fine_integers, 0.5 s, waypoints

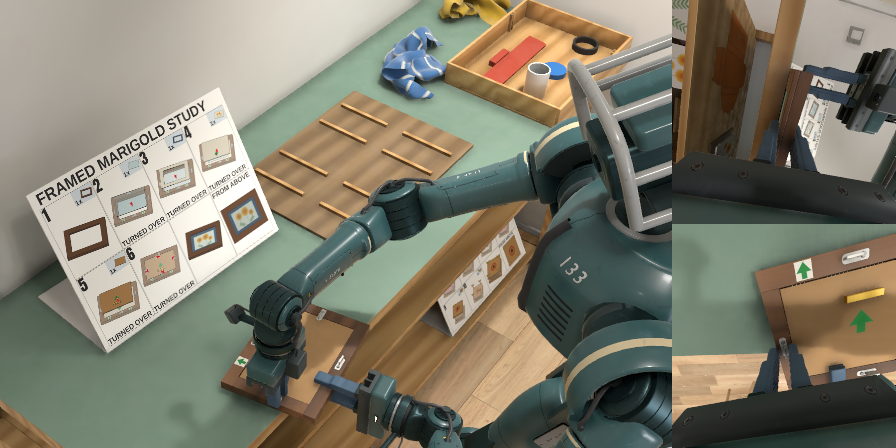R 515 15 831, -1 0 -100, -38 -93 1, 15. L 444 -28 809, 92 -38 -1, 1 0 100, 16. Base. Camera 424 964 2073, 1 -74 -67, -100 -5 4
51474,1489,83090,30784,-6023,-174,1467,44405,-2844,80933,13790,9234,9079,1650,0,0,0

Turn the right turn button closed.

51462,1395,83070,30965,-5620,-74,20,44407,-2855,80981,13815,9288,9032,0,-1,-20,-1
